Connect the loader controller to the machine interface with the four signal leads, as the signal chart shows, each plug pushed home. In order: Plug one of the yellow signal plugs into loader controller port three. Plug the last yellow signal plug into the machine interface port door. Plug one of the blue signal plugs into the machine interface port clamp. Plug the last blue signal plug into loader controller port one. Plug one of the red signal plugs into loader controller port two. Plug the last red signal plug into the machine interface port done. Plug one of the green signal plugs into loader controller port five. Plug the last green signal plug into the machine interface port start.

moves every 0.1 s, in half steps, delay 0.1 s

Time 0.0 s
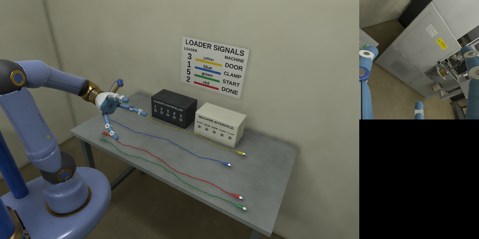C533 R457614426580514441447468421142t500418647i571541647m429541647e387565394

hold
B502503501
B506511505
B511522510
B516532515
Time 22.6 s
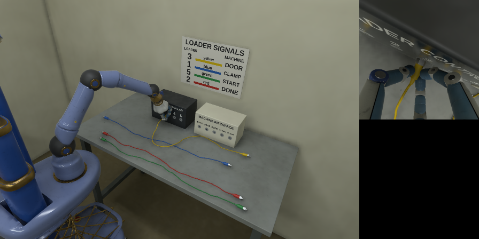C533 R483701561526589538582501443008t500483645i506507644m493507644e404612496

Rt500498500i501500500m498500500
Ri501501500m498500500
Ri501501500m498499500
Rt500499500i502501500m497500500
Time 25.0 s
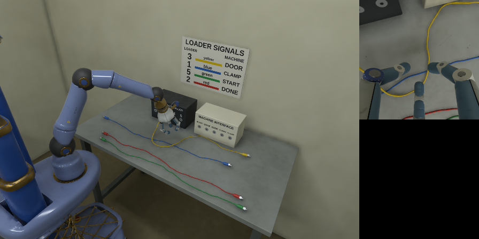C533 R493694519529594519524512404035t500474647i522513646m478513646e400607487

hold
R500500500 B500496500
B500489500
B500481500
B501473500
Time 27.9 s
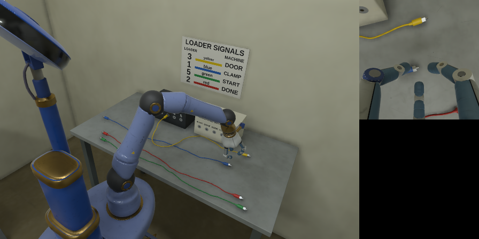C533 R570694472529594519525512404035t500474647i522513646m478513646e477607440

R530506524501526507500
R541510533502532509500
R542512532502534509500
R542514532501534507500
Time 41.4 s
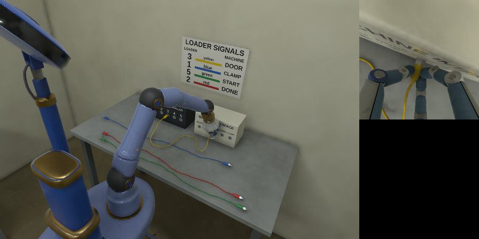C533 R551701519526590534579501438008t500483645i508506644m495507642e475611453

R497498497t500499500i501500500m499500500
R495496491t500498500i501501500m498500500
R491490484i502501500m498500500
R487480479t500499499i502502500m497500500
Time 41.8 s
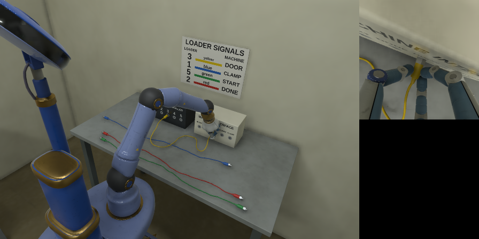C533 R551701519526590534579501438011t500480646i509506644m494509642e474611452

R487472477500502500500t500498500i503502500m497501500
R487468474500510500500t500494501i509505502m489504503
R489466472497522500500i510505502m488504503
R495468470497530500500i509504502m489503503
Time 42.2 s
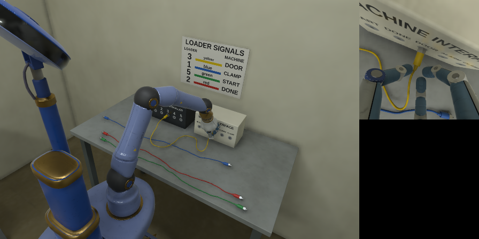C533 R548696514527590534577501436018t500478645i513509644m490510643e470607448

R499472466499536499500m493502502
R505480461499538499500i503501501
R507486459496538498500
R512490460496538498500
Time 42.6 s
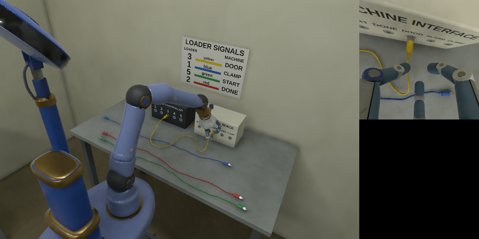C533 R548690506535590525559499420034t500475646i521513646m479513646e464604445

R515494460496538498500m499500500
R517500458496540498500
R518504460496540498500
R519508461496538498500
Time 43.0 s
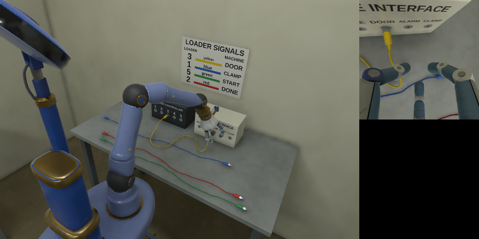C533 R551689497541590512535497406035t500474646i522513647m478513646e461604446

R521512463497538497500
R522516464497538497500e509510522
R522516464497538500500
R523520466497538500500
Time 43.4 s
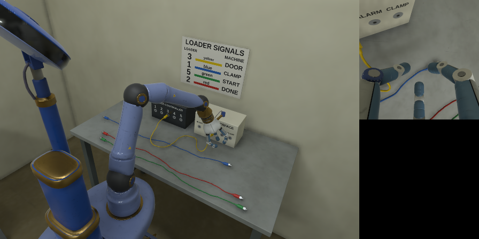C533 R555691489544590499508495400035t500474646i522513647m478513646e461606450

R520524469496538498500
R521526473497538497500
R523530474497538497500
R520534477497538497500
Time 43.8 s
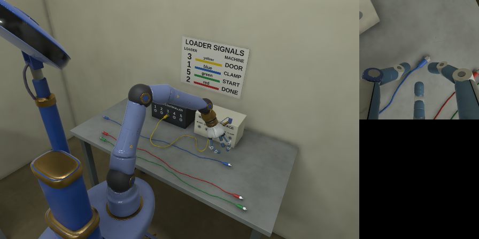C533 R559696482543589485480493402035t500474646i522513647m478513646e464610457

R518536481497538497500
R516538485497534500500
R513536491497526500500
R507522493499514499500
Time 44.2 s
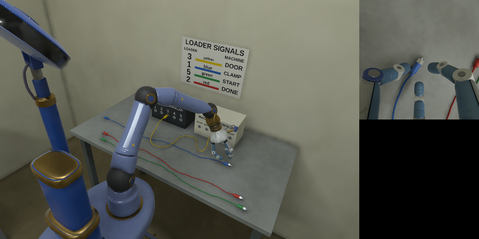C533 R563704477538588472455491411035t500474646i522513647m478513646e469617466

R503508497
hold
hold
hold
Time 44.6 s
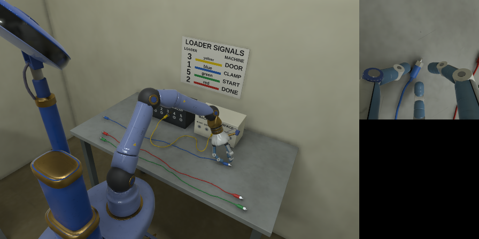C533 R564707476536588469449491414035t500474646i522513647m478513646e471619469

hold
R500498500
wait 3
R496508496493500504500
R492518491483498508500
R493526493481496509500
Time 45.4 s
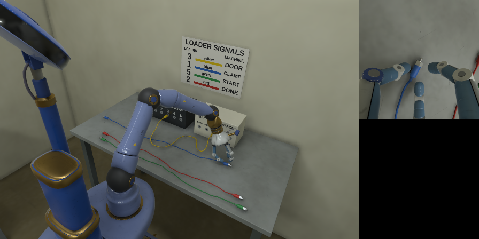C533 R564707476536588468449489414035t500474646i522513647m478513646e471620469

R496524496483496508500
R500520497486498505500
R500516500488498505500t500502500i498499500m502499500
R500510500t500504500i496497500m504498500
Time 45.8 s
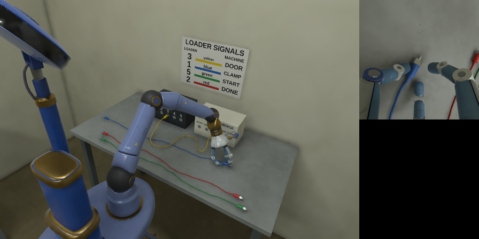C533 R563712474532585458452476416035t500474646i522513647m478513646e473625474

R500506500
Rt500503501i496497500m503498500
R500506500503502497500t500503501i496498500m503497500
R497506497515502492500t500503501i496498500m503497500
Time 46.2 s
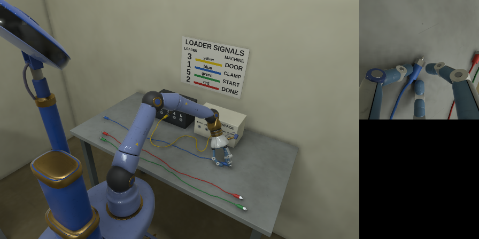C533 R563713474531584456453473416026t500480646i518510647m482511646e473626475

R496508496525500489500t500503501i496498500m503498501
R496508493529500485500t500499501i495497500m502498501
R497510494531500483500t500500499i499499499m498500501
R497512494529500485500t500510495i488492492m507492495
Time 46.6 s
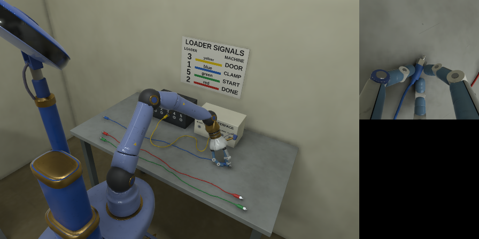C533 R562713474538587468451489413016t500483647i514509647m488510645e470621471

R499512496528500486500t500522488i477487483m516485488e482476476
R500510497519500491500t500528483i472483477m521482482e489488488
Ri478483481m517482484
R503506500501500499500i480483482m516482485
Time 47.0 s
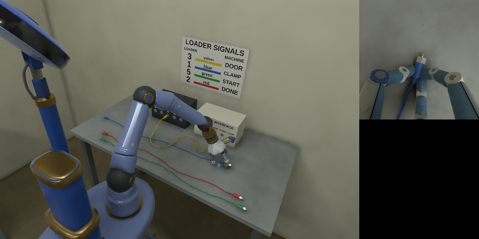C533 R562714474546587484451510413008t500483646i506507643m495508642e466616466

R501504499t500526484i481482482
R501492499m515481486
R501478499
R501460499t500525485i484482485m512481488
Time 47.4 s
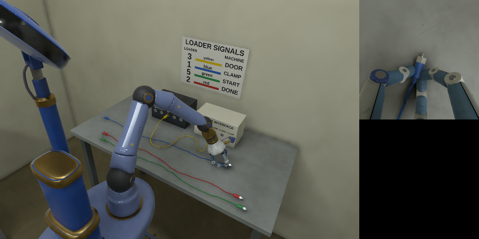C533 R562714474547587484451510413007t500484645i506507643m494508642e466615466

R500454500t500520489i491485491m506484493
R500470500
Rt500522488m506484493
R501498499i492485491m506484493
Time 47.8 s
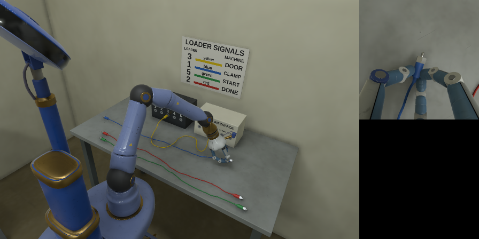C533 R562706474547587484451511413008t500483646i506507643m494508642e464613463

hold
R500498500500498500500t500523486m505484493
R500488503499486501500
R500476506499472501500t500524486i493484492
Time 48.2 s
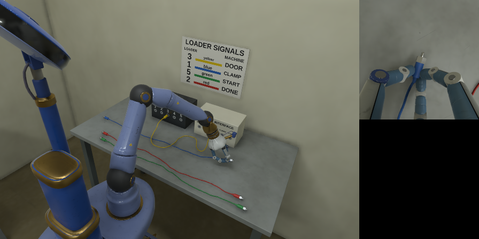C533 R563706474547587484452510413008t500483646i506507643m493508643e464613463

R500470508497462500500t500525485i492483491m506483492
R499470511496460501500t500527483i489481488m509481490
R499468514496460501500t500529481i487480485m512480487
R499470514497460503500i486479484m513479486
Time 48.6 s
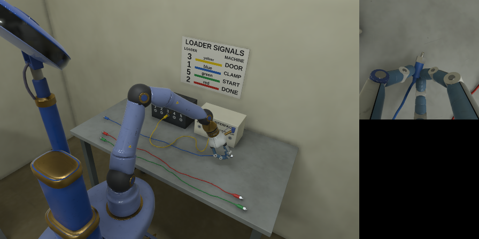C533 R562701476549587494474508404007t500483646i506506644m493508643e464608455

R499474520497460503500t500527482
R500478524497460503500m512479486
R500482527497460500500
R500486527497460500500i487479484m511479487
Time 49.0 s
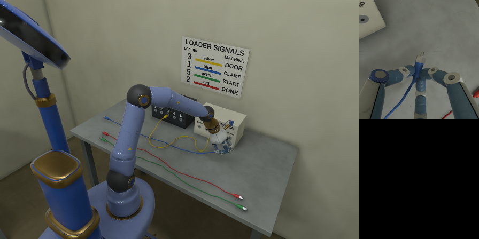C533 R562695480547588506502505400007t500483645i506506643m494507642e465605447

R501492531497460503500t500526484i490480487m508480490
R502500533497460503500t500522487i495482492m502483494
R505506530497460503500m503483494
R507508529496460501500i496483493m502484495
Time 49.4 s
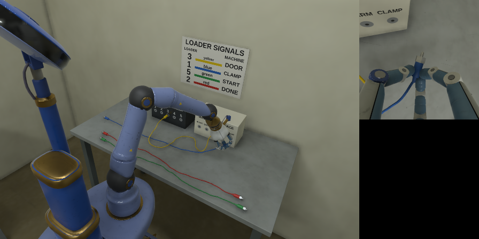C533 R562694487543589516531503405007t500483646i506506643m493507643e468605444

R508512527496460501500t500527484i493482490m506484493
R508516527497460503500i495483491m504485493
R510516526499460501500i493482490m506484492
R513518526499460501500t500525486i495483491m505485493
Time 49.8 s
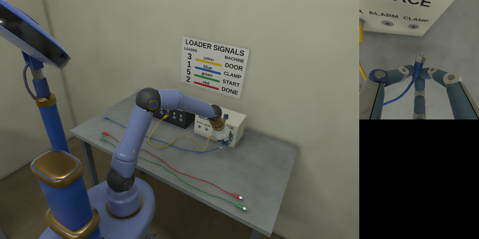C533 R564697493535590525556501417007t500483646i506505644m492506643e474607444

R514520525499470501500t500524486i496484492m503485494
R514522525499480501500t500526484i493482490m506484492
R509516516500490500500t500525485i496484492m503486494
Rt500525486
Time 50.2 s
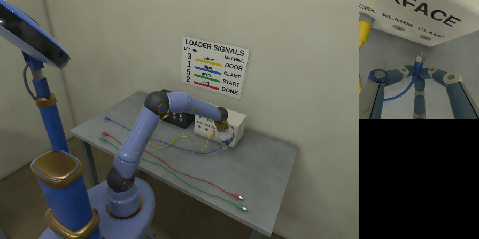C533 R567701499528591531573501432007t500482646i506505644m492506643e481611446

Ri496484493
R500498500
hold
Rt500526485
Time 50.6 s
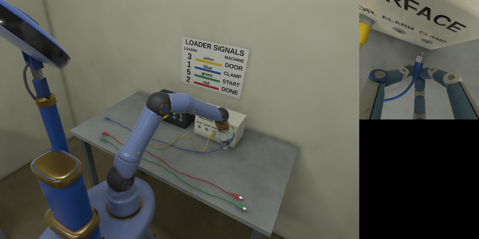C533 R567702500528591532574501433008t500483646i507505644m492506643e482612446

R504500507
R509500513500502500500t500520490i484489487m515490489
R512500516501504501500
R509500513
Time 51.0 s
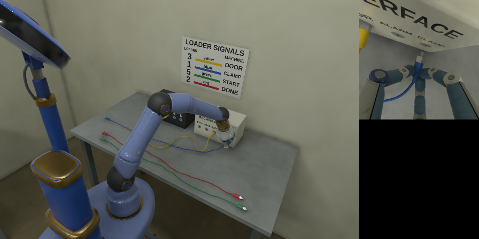C533 R568702502528591532574501432007t500483646i506506644m493507643e483612447

R508500512
R505498512
R505496509
R505496509
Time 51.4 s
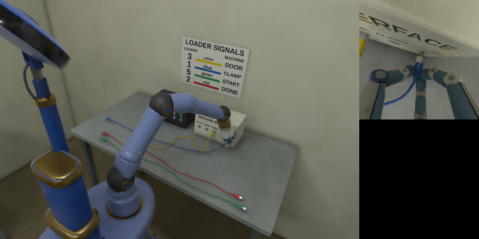C533 R570702504528591532573502432007t500484646i505507643m493508643e485614449

R508498512t500520489i484487486m515487488
R509498516t500522488i482486484m518485486
R509498516t500525486i479484481m521484482
R508498515t500526485i478483480m522483481
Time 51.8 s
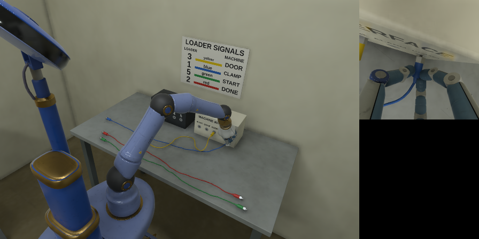C533 R571701505527591532573502432007t500484646i505507643m493508643e485615450

R507500510
hold
R503500503
R499500499
R497500497
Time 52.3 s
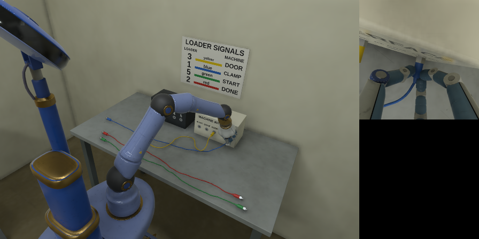C533 R571701506527591532573502432007t500484645i505507643m493508643e486615450

hold
Rt500520489i484486485m516486487
Rt500518491i486487488m513487490
hold
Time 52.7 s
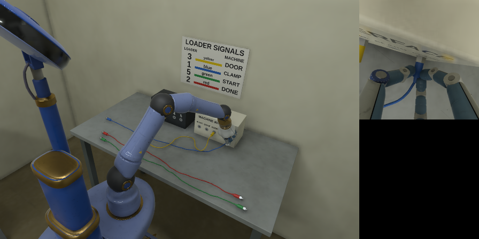C533 R571701506528591532573502432007t500484646i505507644m494508643e485615450

hold
R500498497
hold
Rt500520489i485487487m515487488
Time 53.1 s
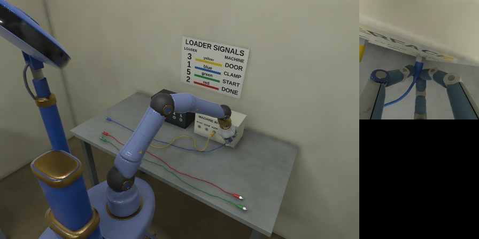C533 R571701506528591532573502432007t500483646i505507644m494507643e485615450

Rt500523487i482485484m517486486
Rt500526485i479484481m520484483
Rt500527484i478483479m521484481
Rt500514493i488491491m511491492
Rt500499500i500499500m500499500
Rt500499500i501500500m499500500
Rt500498500i501501500m498501500
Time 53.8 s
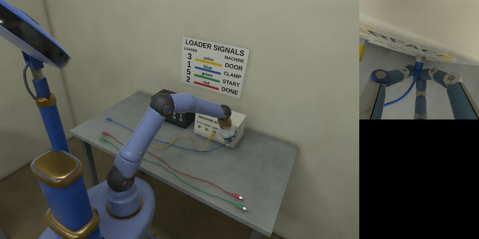C533 R571701505528591532573502432008t500483646i506507644m493508643e485615450

Ri501501500
hold
R497498497t500496499i505503500m496502500
R494494490t500495499i509504501m493502502
R490486482t500496500i510503502m491502503
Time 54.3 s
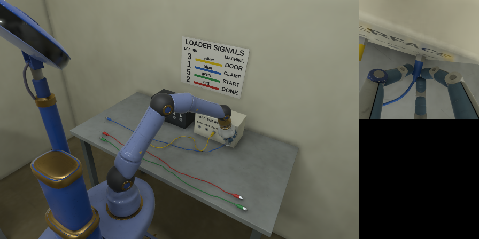C533 R571701505528591532573502432013t500480646i508508644m491509643e485615449

R487478479t500500501i508502502m492501503
R471468483500496500500t500498501i508502502m492503502
R444462491500488500500
R418462504499478499500
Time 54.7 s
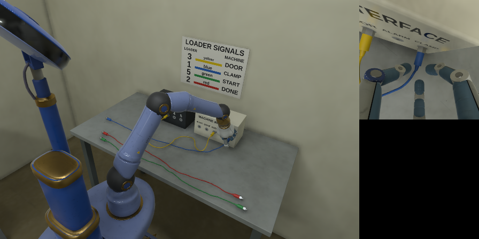C533 R567697501528590532574502432028t500476647i519511646m481511646e481611446

R403472517499472499500i502501500
R398482527500470500500m499500500
R395488532500470500500
R395492535500470500500
